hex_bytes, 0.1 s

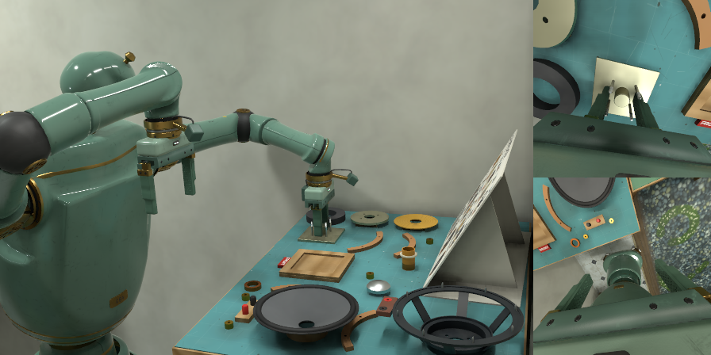R -203 353 1170, 0 100 0, -48 0 -88, 110. L 104 594 1607, -1 100 0, -37 0 -93, 40. Base. Camera 616, -2 27 96, 100 7 0

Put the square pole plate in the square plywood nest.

8008008008008008000008008008008007FE80EA1E800800800
